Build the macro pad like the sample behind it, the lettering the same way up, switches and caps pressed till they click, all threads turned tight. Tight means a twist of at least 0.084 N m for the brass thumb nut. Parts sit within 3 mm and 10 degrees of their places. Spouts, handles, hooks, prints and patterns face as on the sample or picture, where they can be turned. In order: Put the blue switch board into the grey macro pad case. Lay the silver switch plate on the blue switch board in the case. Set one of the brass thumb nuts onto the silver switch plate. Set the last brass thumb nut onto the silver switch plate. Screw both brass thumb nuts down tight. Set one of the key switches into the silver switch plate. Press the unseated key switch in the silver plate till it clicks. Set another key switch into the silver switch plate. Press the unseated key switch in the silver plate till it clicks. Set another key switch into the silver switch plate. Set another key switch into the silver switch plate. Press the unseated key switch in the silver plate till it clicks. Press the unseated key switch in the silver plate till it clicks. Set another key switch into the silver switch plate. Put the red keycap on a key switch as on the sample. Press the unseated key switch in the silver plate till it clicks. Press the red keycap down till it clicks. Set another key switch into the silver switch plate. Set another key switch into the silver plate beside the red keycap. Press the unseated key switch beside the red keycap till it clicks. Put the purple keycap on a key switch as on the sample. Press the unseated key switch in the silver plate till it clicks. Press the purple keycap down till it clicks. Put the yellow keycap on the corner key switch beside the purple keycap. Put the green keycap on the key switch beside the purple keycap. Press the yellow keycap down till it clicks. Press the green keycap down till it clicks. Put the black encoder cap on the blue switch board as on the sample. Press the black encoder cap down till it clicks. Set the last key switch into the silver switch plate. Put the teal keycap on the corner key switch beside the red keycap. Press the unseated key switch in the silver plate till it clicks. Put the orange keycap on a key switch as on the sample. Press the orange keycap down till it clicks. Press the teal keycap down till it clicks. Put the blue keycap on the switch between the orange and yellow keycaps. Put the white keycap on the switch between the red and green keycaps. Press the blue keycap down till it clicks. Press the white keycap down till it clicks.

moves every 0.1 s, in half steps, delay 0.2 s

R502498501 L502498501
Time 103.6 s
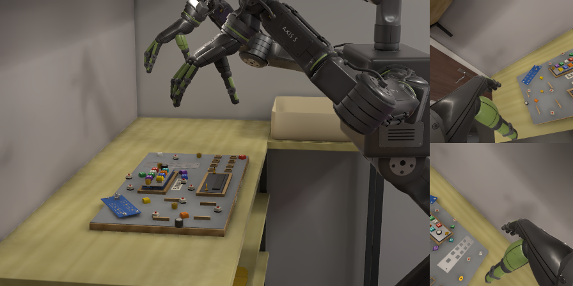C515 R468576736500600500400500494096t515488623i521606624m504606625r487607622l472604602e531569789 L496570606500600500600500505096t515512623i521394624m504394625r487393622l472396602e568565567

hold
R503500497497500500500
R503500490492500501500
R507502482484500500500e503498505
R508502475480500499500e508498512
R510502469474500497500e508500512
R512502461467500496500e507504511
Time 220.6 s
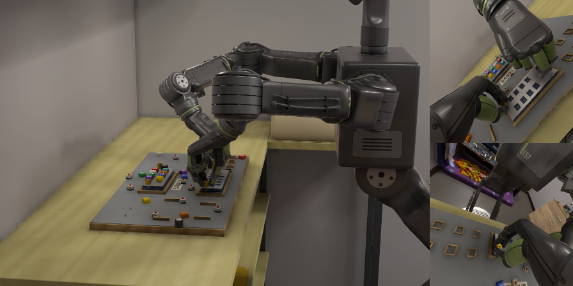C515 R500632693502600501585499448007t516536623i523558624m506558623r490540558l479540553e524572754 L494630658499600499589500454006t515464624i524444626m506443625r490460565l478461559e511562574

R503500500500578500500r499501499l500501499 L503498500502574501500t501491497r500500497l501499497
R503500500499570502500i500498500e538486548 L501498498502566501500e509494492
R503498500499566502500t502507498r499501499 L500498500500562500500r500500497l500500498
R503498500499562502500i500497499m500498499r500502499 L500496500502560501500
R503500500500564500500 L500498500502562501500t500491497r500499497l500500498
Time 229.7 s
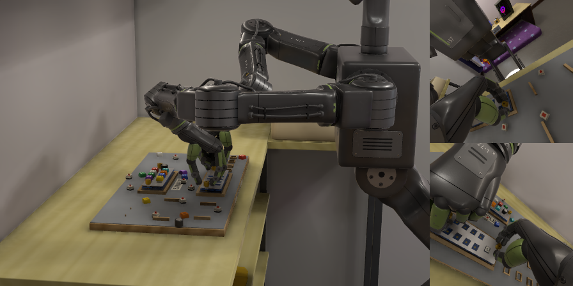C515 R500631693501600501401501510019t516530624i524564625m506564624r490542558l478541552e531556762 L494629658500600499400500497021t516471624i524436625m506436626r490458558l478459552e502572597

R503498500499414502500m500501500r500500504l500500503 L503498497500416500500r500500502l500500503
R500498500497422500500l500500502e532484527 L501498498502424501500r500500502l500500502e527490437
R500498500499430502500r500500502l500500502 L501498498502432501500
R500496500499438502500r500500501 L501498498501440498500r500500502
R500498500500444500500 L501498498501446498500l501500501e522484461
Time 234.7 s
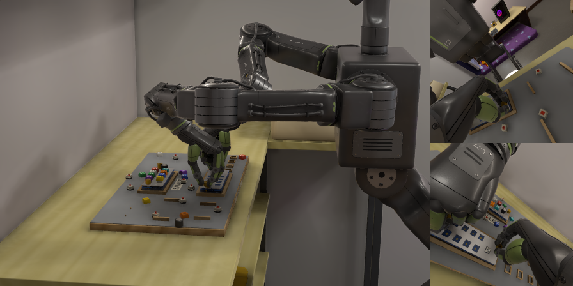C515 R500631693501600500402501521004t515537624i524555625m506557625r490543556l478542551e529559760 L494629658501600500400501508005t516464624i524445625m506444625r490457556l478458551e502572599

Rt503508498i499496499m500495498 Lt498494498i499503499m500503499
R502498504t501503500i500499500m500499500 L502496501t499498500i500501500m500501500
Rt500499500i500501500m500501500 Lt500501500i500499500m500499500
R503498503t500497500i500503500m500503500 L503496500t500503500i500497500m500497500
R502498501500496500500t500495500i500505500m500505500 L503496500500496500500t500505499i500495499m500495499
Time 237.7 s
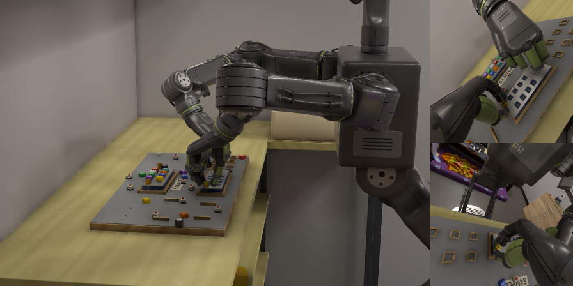C515 R500631693502600500588498453014t515533624i524563625m506561624r490540565l479539559e524572755 L494630657500600499591500460018t515469624i524436625m506436625r490460566l479460560e511559575

Rt500507498m500499500r500500497 Lt500496500i500505500m500505500
R504498498502514501500t500508498i500498500m500498500r500500497l500500498 L503498500500514500500i500505500m500505500
R506500499502540501500i500498499r500500497l500500498e513498529 L504500498500540500500t500501500i500505500m500500499
R504500501502568501500i500497499l500500498 L504500498500564500500t500498499i500501499m500502499
R504500501500588500500t500509498m500499500r500501497l500501498e534498568 L503500497498586499500t500493498i499502499m500504498r500499499l500500499e537496427
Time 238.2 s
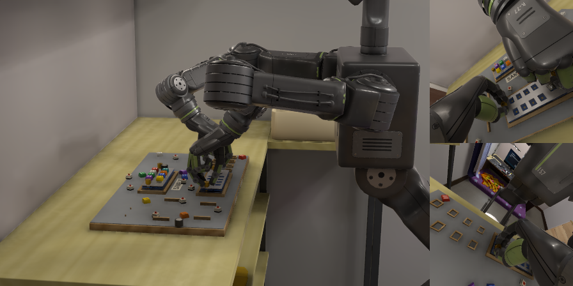C515 R500631693501600501598499480008t516536623i523558625m506559623r490540561l479539555e521572749 L494629658499600499599501487007t515465625i524443626m506442626r490460566l479460560e508559583

R504500501500594500500 L503500497500592500500t500489497i499504498m500506498r500500497l500500497
R504500501500590500500t503509498m500498500l500501499 L503498500503586500500t500489497i498507498m500506498e531486453
R503500500500578500500t505509497m500498499r499501499l500501499 L503498500501574498500r500500497l501500497
R504500501499568502500e537486546 L503498500501564498500t499491497r500500497l501499498e508488496
R506500499499562502500t506510497i499496499m500497499r499501499l500501499 L500498500502558501500t499493498i499506498m500504499r500500497l501499498
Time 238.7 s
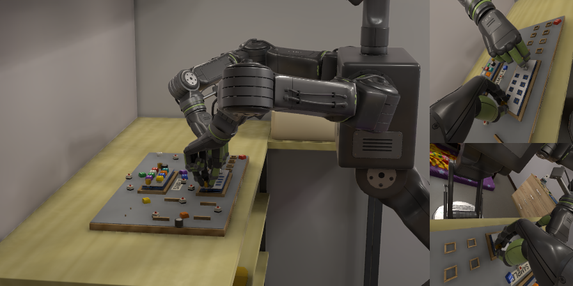C515 R500632693502600502559501419006t513537624i523557624m506558624r491541557l479540552e530571765 L494630658499600498565499424004t516463624i524444626m506443625r490460564l479460557e516557567

R504498498499560502500r500502499 L500498500502556501500t499492497m500504498r500500497l500500498e498522493
R504498498500560500500t506509498 L501498498502558501500t498493498i499505498m500502499r500500497l500500498
R503498500500564500500 L501498498500564500500t497492497l500500498
R503498500499566502500e526458516 L503498500500566500500r500499498l500499498
R503498500499564502500 L502498501500564500500t497492497
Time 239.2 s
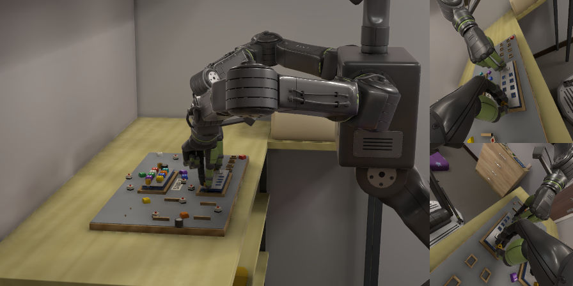C515 R500632693502600502504502400005t513537623i523556624m506558624r490543556l478542551e539566775 L494630658500600499514499401005t517464624i524444626m506445625r490460559l479460554e517560565

R503498500498560499500t507509497m500496498 L502498501502562501500i499506498l500499499
R503500500498558499500e505474497 L502496501502558501500m500502499r499499499l500499499
R504500498500558500500e501494498 L503496500500556500500t496490497m500503499
R503500500501560498500 L502498501500558500500i498507497r500499499
R502500501501566498500m500493498 L502498501500564500500t494490496r500498499e475512552
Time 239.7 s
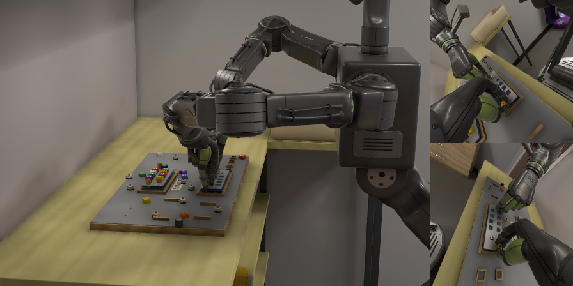C515 R501632693502600501448502415005t515537624i523556624m506558624r490543556l478542551e543555777 L494630658500600500457500410004t518464624i524444626m506445625r490459557l478458552e512569571

R500498500502572501500 L503498500499570502500m500501499
R499498502502580501500t500507498m500492497 L503498500499578502500t496490497i498508497e475502568
R500500503500590500500i500499500 L503498500499588502500
R500500503500590500500 L503498500499588502500e480492580
R500500503502578501500m499491496 L503498500497574500500
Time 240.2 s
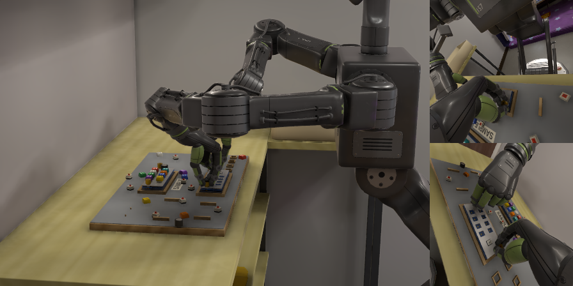C515 R501632693502600501407502463003t520539623i523555624m506559625r490543556l478542551e538558773 L494629658500600500412500453004t517463624i524442626m506447624r490457556l478458551e505572585

R501498506503556500500i500502501e466500451 L501496498497552500500e496490546
R501498506503528500500 L501496498500526500500i498510496m501497501
Rt500508497m500491496
R502500504501502498500i499498499m500493497 L503498497499500502500
Rt498509497 L503498497
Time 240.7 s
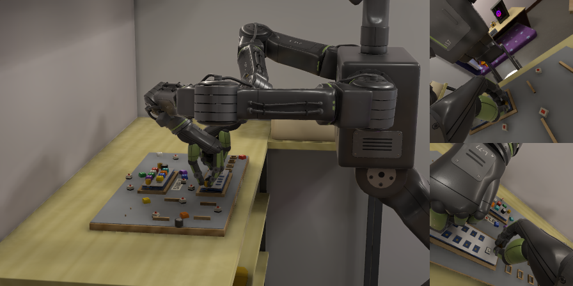C515 R500631692501600500402501521004t519538624i523556624m506558624r490543556l478542551e528559760 L494629658501600500400501509002t515462624i524442626m506449623r490457556l478458551e502571600

Rt499505498m500496498 Lt499494498i499506498m500498501
R503498503t500501500i500500501m500499500 L503496497t500499500i500501500m500499500
Rt500499500i500502500m500502500 Lt500502500i500498500m500498500
R503498503t500497500i500504500m500504500 Lt499504500i500496500m500496500
R503498503498492499500t499494500i500507500m500507500r500499501l500499501 L503496497499490502500t499508499i500493499m500489501r500501501l500501501
R502498501498470499500t497492500i500508500m500505500r500499502 L501496496500468500500t500507500i499493499m501485502r500501502l500500503
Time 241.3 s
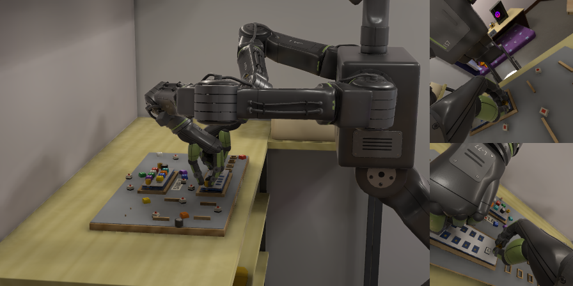C515 R500631693501600501402501521007t520536624i523557625m506559625r490543556l478542551e528559760 L494629659500600499400500509005t516464624i524440626m506449623r490457556l478458551e502571600

R503498500500444500500t496494500i501507500r500498506l500499504e536496548 L501498496502444501500t500505500i500497500m501487502r500502506l500501504
R503498500500422500500t497497500i501503500m500501500r500499504 L501498498500422503500m500495501r500501504l501503504e515498432
R501496498500410500500i500500501m500501501r500497504l501499506 L501496498500412500500m500500501l501502505
R502496501500414500500r500498504l501500503 L501496498501416498500i500501500r500502503e523490428
R502498501497422500500l500500503 L503500497502424501500r500502503l500500502
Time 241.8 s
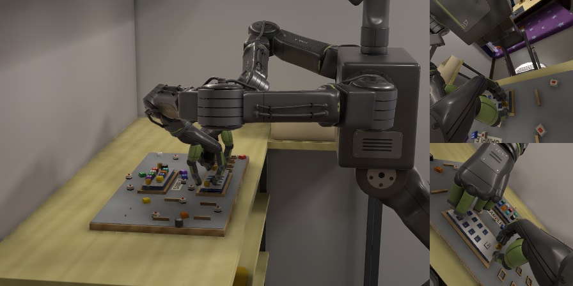C515 R500632693502600501403502474022t516528624i524566625m506565625r490541561l478540555e535559769 L494629658499600499407499463023t515472624i524434626m506433625r490459561l478460556e504571591

R501498498497430500500l500500502 L503498497502430501500r500501503l500500502
R500496500499436502500t499500500r500501501 L501498498500438500500
R498496499499440502500r500501501 L501498498500442500500r500499501e521484463
R498498499499444502500r500501501 L503498500500444500500r500499501
R501498498500442500500l501499501 L503498500500444500500r500499501
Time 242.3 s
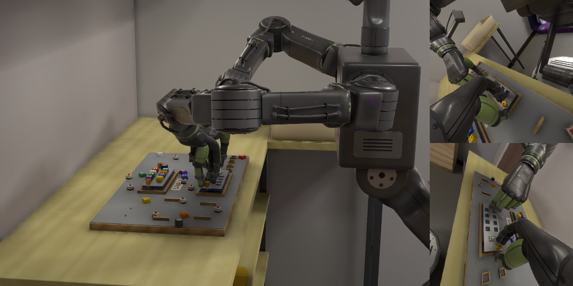C515 R501632693502600501442502419022t515528624i523565626m506566625r490540565l478540559e544556777 L494629658500600499451499413022t515472624i524435626m506434625r490461565l478461560e510568574

R503498500500438500500r500500501 L503498500502440501500e521466475
R503498500500434500500 L503498500502436501500
R503498500500434500500 L504498498500438500500
R503500500500438500500e471528476 L506498499501442498500e511460499
R506500499500440500500 L504498501501442498500e505490497
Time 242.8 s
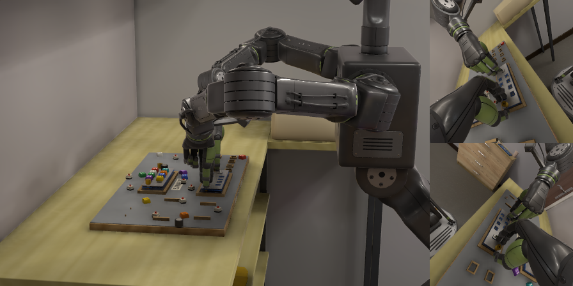C515 R500631693502600501496501400022t515528624i523565626m506566625r490540566l479539560e541564776 L494629658499600499506499400022t515472624i524435626m506434625r490460566l478461560e516560566

R510500501500438500500 L504498501498440499500e498514496
R512502502503434500500i502498499 L504498501497436500500
R506500502502426501500 L503498503499428502500
R500500500502420501500t500501500i501499500m500499500e453510435 L500496503502420501500t500499500i500501500m500501500
R501502498500410500500t501504499i500498500m500498499r500500499l500500499 L499498502502412501500t500496499i500503499m500503499l500500499
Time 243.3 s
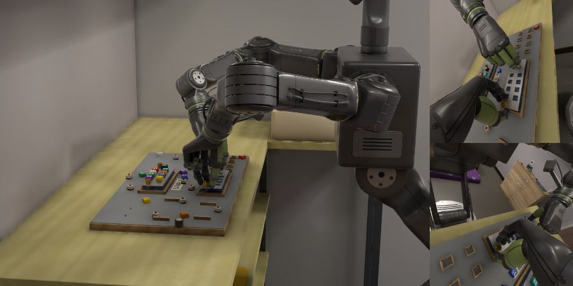C515 R501631693502600501552500415022t515528624i524565625m506565625r490540566l479539560e532570768 L495630657500600498560499420022t515472624i524435626m506435625r490460566l478461560e517557566

R503502500500406500500t501508498i499496499m500498499r500500497l500500497e459500424 L500500503500408500500t500496500i500506500m500505500l501500500e460502573
R503502500502420501500t501510498i499495499m500498500l501500497 L502498504500420500500m500505500
R503500500503442503500m500498500r500500497 L502498501499442502500t500498500i500504500m500504500
R503498500502468501500t500506498i500497499r500500497l501501497 L503498500499468502500t500497501i500506500m500505500
R503498500503494500500t500507498i500497499m500498499r500500497l500500497 L503498500500494500500t500497500m500505500
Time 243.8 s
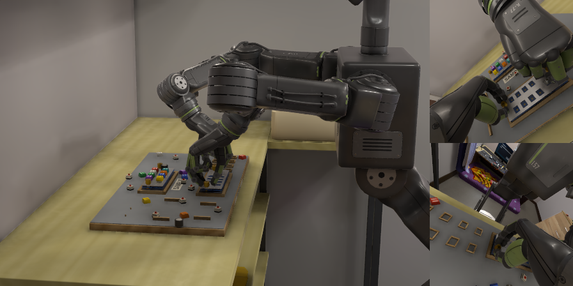C515 R500631693501600500597499476011t516534623i523560624m506560624r490540563l479539557e522571751 L494629658499600500599501484013t515468624i524440626m506440625r490460566l479461560e509560580

R503500500502526501500r500500497 L503500500500526500500t500496500i500505500m500505500
R503500500502552501500m500498500r500500497l500500498e516498537 L504500498500552500500t500495500m500500499e521498453
R504500501500576500500l500501498 L504500498498574499500t500498499i499502499m500502499
R504500501500592500500r500501498l500501498e538496570 L503500500498590499500t500494498i498505498m500504498r500500499l500500499e537496427
R504500501500592500500t502507498i499498500m500499500 L503500500500590500500t499491496i498507497m500507497r500500497l500500497
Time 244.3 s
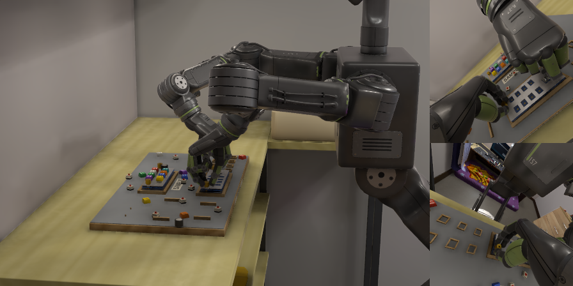C515 R500631693501600501591499460008t515535623i523558624m506558623r491540559l479539554e522572752 L494630658499600499594501466006t516465625i525444626m506443625r490460566l479461560e509560578

R504498501500584500500t503508498l500501499 L504500498503582500500t499489496i498508497
R504498501500574500500r499501499l500501499e540488552 L503498500501572498500t498490497m500505498r500500497l501500497e516478484
R504498501499566502500t504507498i500498499m500498499 L503498500501564498500t497491497r500500497l501500498
R504498501499562502500t505508498i500497499r499501499l500501499 L503498500503560500500t496491497m500503499l501500498
R504500501500562500500t506507498r500502499 L504498501502558501500t495491497i498509497r500500497l500500498e495536493
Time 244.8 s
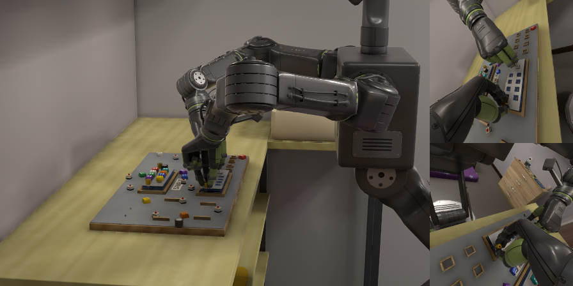C515 R500632693502600502537501407006t513536623i523558624m506558624r490541557l478541552e533570769 L494630657500600498545499411004t519463624i524444626m506446625r490460562l479461556e517557566

R504498498500564500500 L503498500500560500500
R504498498500566500500t507507498e527458520 L503498500500564500500t493491497m500499500r500499497l500500498
R503498500499566502500 L504498501500566500500
R503498500499564502500t504506499i499499500 L504496501500564500500t491491497i498510496l500499498
R503498500500558500500t504504500m500498500e508460496 L503496503501560498500r499499498
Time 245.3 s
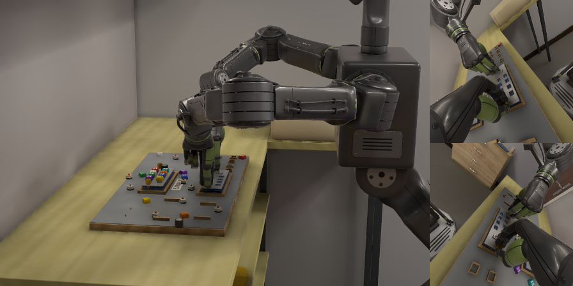C515 R500632693502600502478502402005t515537623i524556624m506558624r490543556l478542551e541563776 L494630658499600499489499401003t520463624i524443626m506448624r491459558l479461553e515564566

R503498500500556500500i499500500e503486497 L504498501501556498500
R503498500501560498500t501504498m500495498 L504498501500558500500m501497502r499499499l500499499
R502500501501564498500t500503499m500495498 L504498501499562502500
R502500501500570500500i500499500 L503498500499570502500t500490497i498511496m500499501r500498499l500499499e473504561
R503498500502576501500 L503498500499576502500
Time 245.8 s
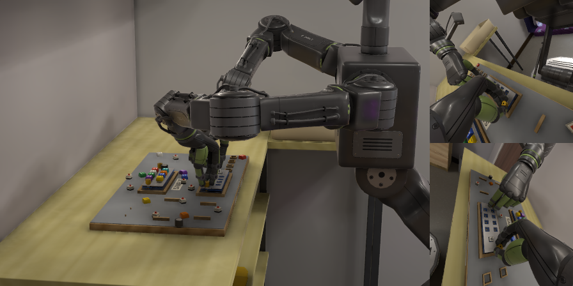C515 R501632693503600502429503429006t518537623i523557624m506559625r490543556l478542551e543555776 L494630658500600500438501422003t512463624i524443626m506448624r490458556l478459551e510571574

R500498500502586501500t500504499 L503498500499584502500
R500498500500592500500 L503498500497590500500e478498583
R502498501500584500500t500503499 L501498498497582500500t500490496i497512496m501496502e483488577
R502498501502564501500 L501498498499564502500
R502498501502538501500m500497499 L501498498499536502500t502494498i497511496
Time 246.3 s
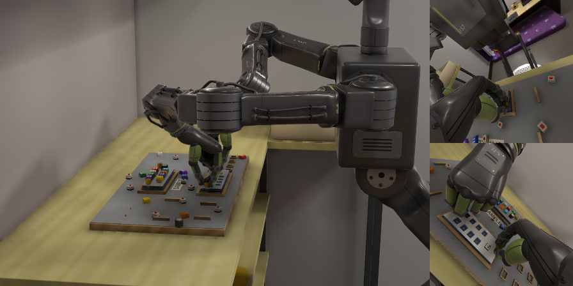C515 R500632693502600500400502498006t517537624i523557624m506559625r490543556l478542551e534559768 L494629658501600500401501486002t512463624i525443626m506449624r490457555l478458551e503573592

Rt502505499i500498500 L503498497499512502500t502493498i498507497m500501499
Rt502506498i500497499
Rt502507498m499496499 Lt501491498
Rt501506498i499497499m499497499 Lt501492498i498506498
Rt500502500i499499500m500499500 L500496497t500497499i499502499
R503496500t500499500i500501500m501502500 Lt500501500i500499500m500499500
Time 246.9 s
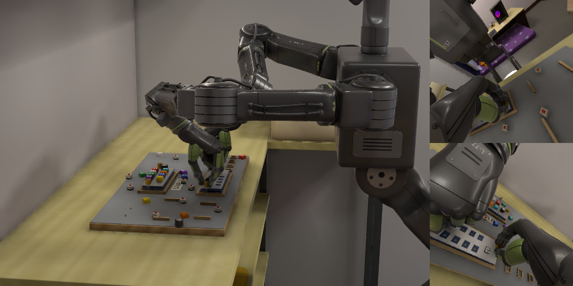C515 R500632693501600500402501522005t516537623i524557625m506557624r490543556l478542551e529559760 L494629658500600500400500509002t514463624i525444626m506450623r490457555l478458551e502572600

Rt500497500i500503500m501504500 Lt500504500i500498500m500497500
R502498501500498500500t500495500i500505500m500505500 L503496497499496502500t500505500i500496500m500494501
R500496500500478500500m500504500 L503496497499478502500t500508500i500492499m500486501r500501502l500501501e503492484
R501496498500454500500i500503500 L503496497500454500500t500505500i499492499m501484502r500502506l501502505
R503496500500430500500t500498500i500502500m500502500r500498503l500499501e543494554 L501496498500430500500i499496499r500502504l500501504
R503498500500414500500t500498500i500502500r500498506l501498505 L501498498502416501500t501501500i499500500m500497501r500502507l501501506
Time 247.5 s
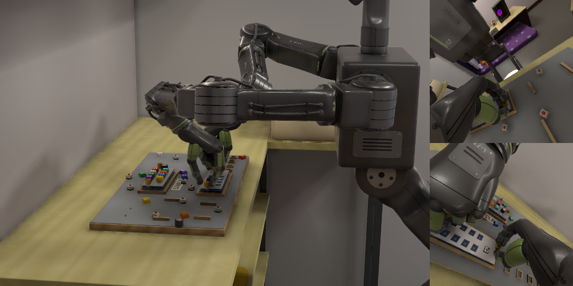C515 R500631693501600500401501515015t516532624i524562625m507562625r490543556l478542551e530559762 L494629658500600499400500503013t514469624i525438626m506443624r490457556l478459551e502571598

R503498500499412502500t499498500r500498506l500499504 L501498498502414501500m500502500e523498423
R503498500497418500500m500501500r500500502l500499503 L503498497500418500500m500502500r500501505l501501504
R500496500498426499500t499499501r500500502l501498503e523494516 L501496498500428500500r500500502l500500502e524488440
R500498500500434500500r500500502e515480507 L503498500503436500500
R500496500499440502500t500499500l501499502 L503500500503442500500
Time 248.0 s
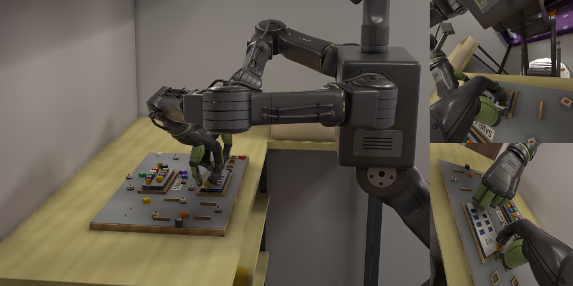C515 R501632693502600501417503444020t515530624i524565625m507564625r490540562l478540555e542558776 L494629658500600499424499435022t515472624i524435625m506434625r490460565l479461558e507570580

R498496499499442502500r500500502l500500501 L504498498500444500500e521480465
R500496500499442502500r500500502l500500501 L503496500500444500500
R503500500499440502500r500500502 L503498500500442500500
R503500500500436500500l500501501 L503498500500438500500
R503498500500432500500e474542484 L503498500500434500500e516446490
